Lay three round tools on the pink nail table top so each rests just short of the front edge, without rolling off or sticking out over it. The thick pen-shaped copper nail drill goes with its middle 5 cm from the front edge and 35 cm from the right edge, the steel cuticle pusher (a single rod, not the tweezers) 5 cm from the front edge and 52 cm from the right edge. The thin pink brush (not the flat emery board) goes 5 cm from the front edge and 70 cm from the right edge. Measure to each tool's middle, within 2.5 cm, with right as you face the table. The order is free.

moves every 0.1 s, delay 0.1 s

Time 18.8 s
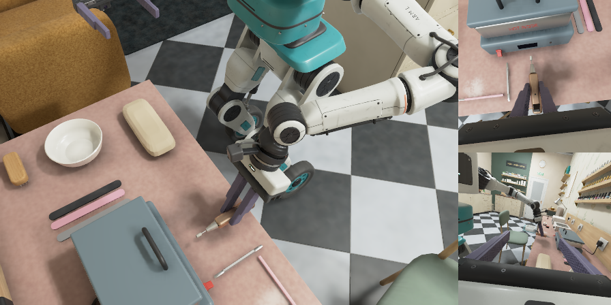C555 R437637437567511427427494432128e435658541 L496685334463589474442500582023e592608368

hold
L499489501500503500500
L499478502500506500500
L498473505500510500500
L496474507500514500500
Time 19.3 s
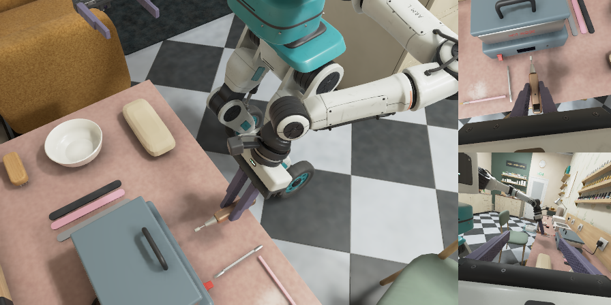C555 R437637437567511427427494432128e435658541 L495678335461589477450501587023e594607368

L493484510500517500500
L492494513500518500500
L490499516500518501500
L490500517501517500500
L490500518500517500500
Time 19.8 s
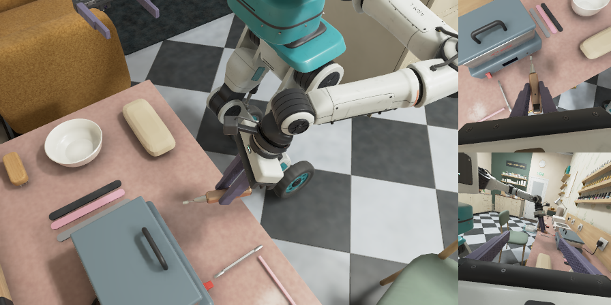C555 R437637437567511427427494432128e435658541 L490674342455589492482500598023e593607368

L490500518500518500500
L491500518500518500500
L491500517500517500500e491501495
L491500518500517500500
L491499518500518500500
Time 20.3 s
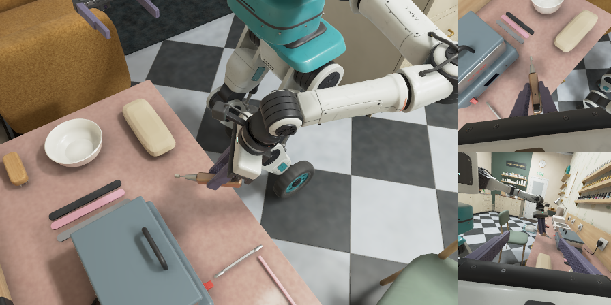C555 R437638437567511427427494432128e435658541 L485674352455589507516500599023e588608366

L492500517500518500500
L491499517500517500500
L491500518500517500500
L492500517500517500500
L492500517500517500500
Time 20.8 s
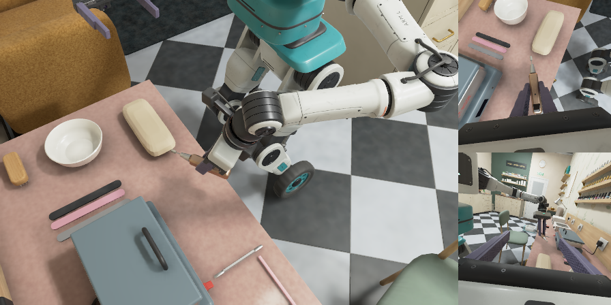C555 R437637437567511427427494432128e434658541 L480674362460589521548500588023e580611363

L492499517500518500500
L493500516500518500500
L494502514500517500500
L496509511500517500500
L498516508500516500500
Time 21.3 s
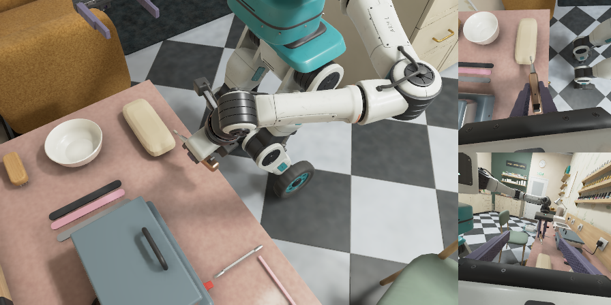C555 R437637437567511427427494432128e434658541 L476675370470589534575501566023e570615361

L499523505500511500500
L500526502500506500500
L500526501500503500500
L500524500
L500519500
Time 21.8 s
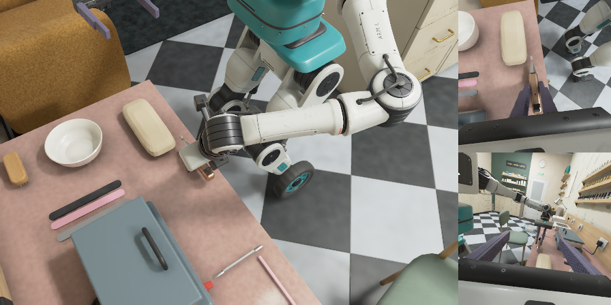C555 R437637437567511427427494432128e434658541 L476689371474589538583500556023e566620362

L500514500e498501500
L500509500
L500504499
hold
hold
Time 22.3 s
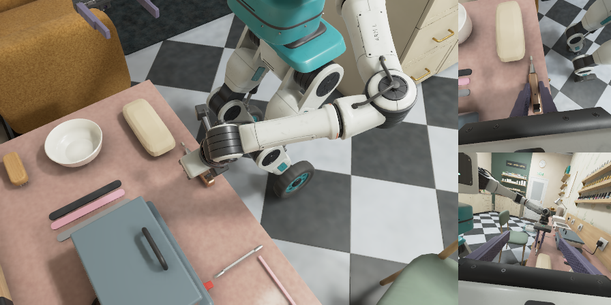C555 R437637437567511427427494432128e435658541 L476693371474589537583500556023e566620362

L500501500500500500523
hold
hold
hold
hold
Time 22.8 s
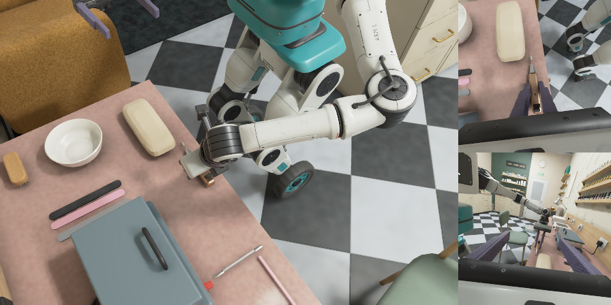C555 R437637437567511427427494432128e435658541 L476694371474589537583500556044e566620362

hold
hold
hold
L500488500
L500476499500498500500
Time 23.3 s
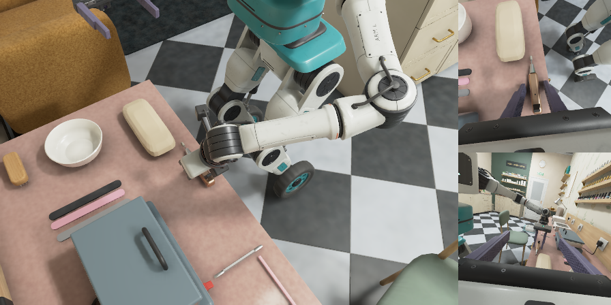C555 R437637437567511427427494432128e435658541 L476692371474589537583500557046e566620361

L501469497500494500500
L501468494500489500500
L503478489500485500500
L505489483500483500497
L508496477501482500500
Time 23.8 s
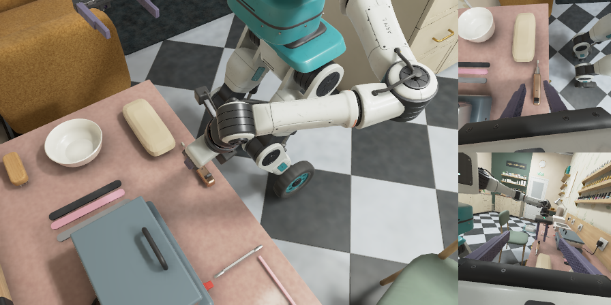C555 R437637437567511427427494432128e435658541 L477679366466589530568501574046e573614362

L509499474501482500500
L510500472500482500500
L510500470499482500500
L511500470500482500500
L511500470500481500500
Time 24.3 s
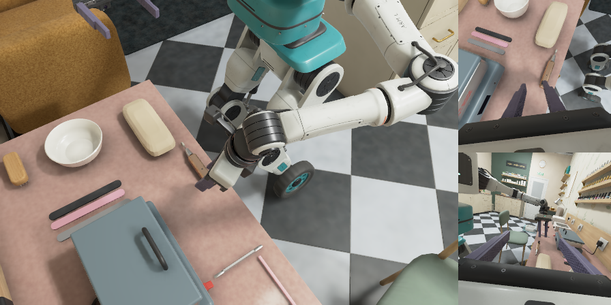C555 R437637437567511427427494432128e435658541 L483678351458589517538500593043e582611364

L511500470500481500500
L511500470500482500500
L512500469499482500500
L512500470499482500500
L512500470500482500500
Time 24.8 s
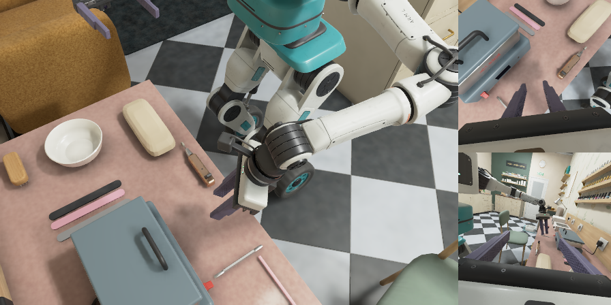C555 R437637437567511427427494432128e435658541 L490678334454589501503500600043e588609366

L512501470500482500500
L512506470500482500500
L513511471500482500500
L512517472499481500500
L510520475499481500500
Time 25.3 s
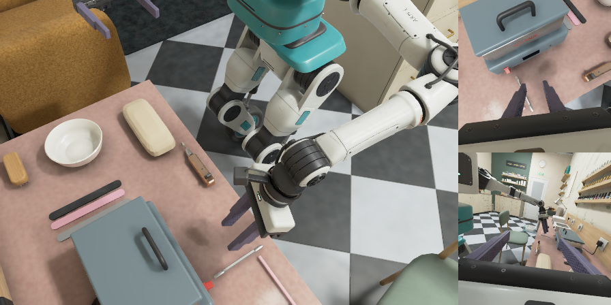C555 R437637437567511427427494432128e435658541 L497683317457589485468500595043e589609366

L508519481500482500500
L506515486500484500500
L504510492499488500500
L502506496499493500500
L501502499500497500500
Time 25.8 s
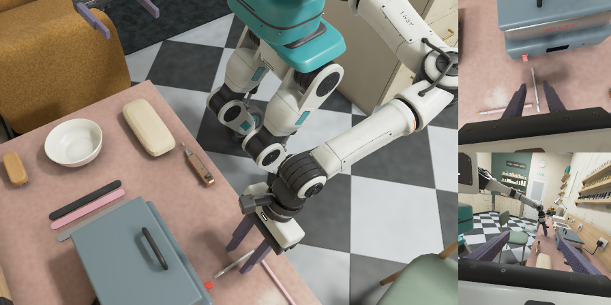C555 R437637437567511427427494432128e435658541 L500690311462589474444500583043e588611366

hold
L500500500
hold
L499501500500500499487
L498504500
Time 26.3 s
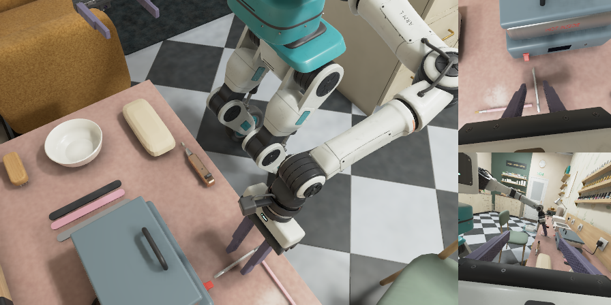C555 R437637437567511427427494432128e435658541 L500691311462589474444500583043e587611366

L498508499
L499508499
L500506500
hold
L500501500
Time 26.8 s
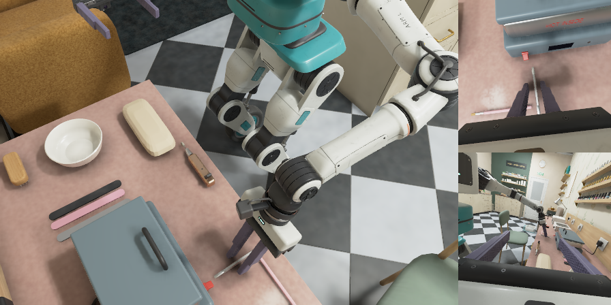C555 R437637437567511427427494432128e435658541 L500694310463589474444500583030e586613365

hold
L500500500500500500470
hold
hold
hold
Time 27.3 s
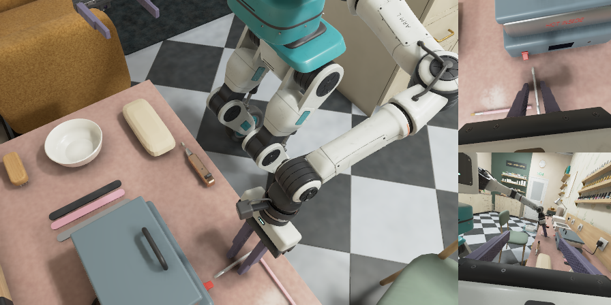C555 R437637437567511427427494432128e435658541 L500694310463589474444500583022e586613365

hold
hold
L500498501
L501494502
L503489502
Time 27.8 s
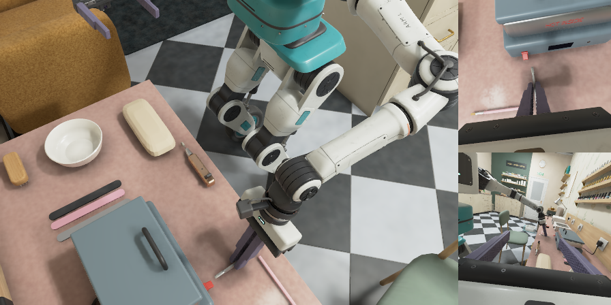C555 R437637437567511427427494432128e435658541 L500693311463589474444500583007e587612366

L505485503
L505485503
L503488503
L502492501
hold
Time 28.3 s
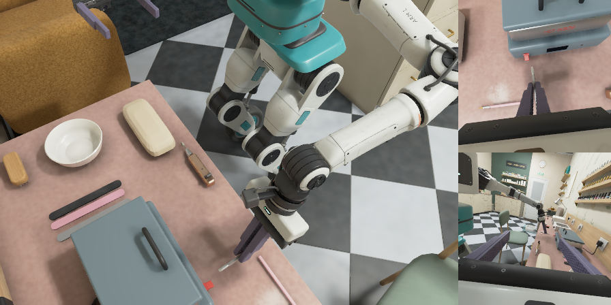C555 R437637437567511427427494432128e435658541 L502686312463589474444500583007e590609367

hold
hold
L500500500500498500500
L500499500500495500500
L500499502500489500500
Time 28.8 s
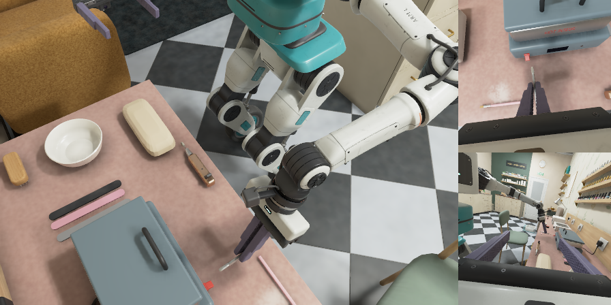C555 R437637437567511427427494432128e435658541 L502686312464589473441500581007e590609367

L500499503500484500500
L499500505500482500500
L498500507500482500500
L498500509500482500500e493501497
L498500509500482500500e490500496
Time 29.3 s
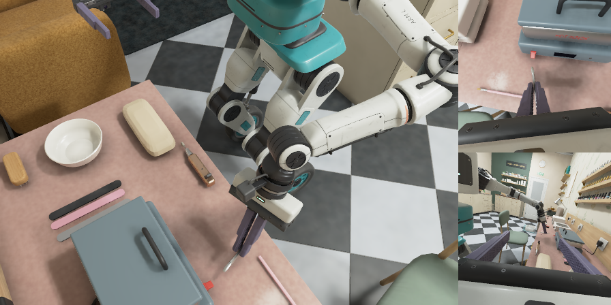C555 R437637437567511427427494432128e435658541 L501686315474589463418500557007e588610366

L498500510500482500500
L498500511500481500500
L498500511500481500500
L498500510500481500500
L498500511500482500500
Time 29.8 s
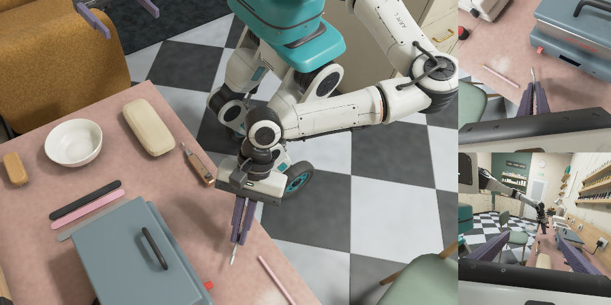C555 R437637437567511427427494432128e435658541 L500686321489589456403500524007e581613363

L498500511500482500500
L498500511500482500500
L498500511500481500500
L499501512500481500500
L499502512500482499500
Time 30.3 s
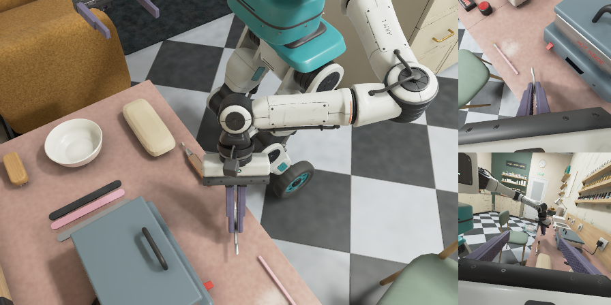C555 R437637437567511427427494432128e435658541 L499686327505589455401499488007e570617362

L498504512500482499500
L498507511500482500500
L499510510500482500500
L500511508500482500500
L500511506500484500500
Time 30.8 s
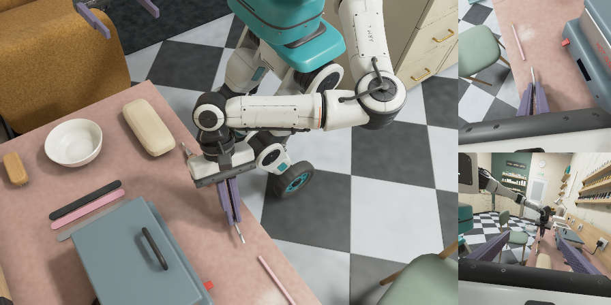C555 R437637437567511427427494432128e435658541 L498690333521589459411500455007e559622362

L500510504500487500500
L500508502500492500500
L500506501
L501504500
L500502500
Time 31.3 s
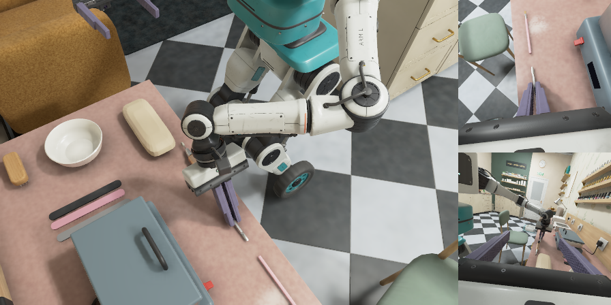C555 R437637437567511427427494432128e435658541 L498694334526589462418500443007e555624362

hold
hold
L500501500500500500521
hold
hold
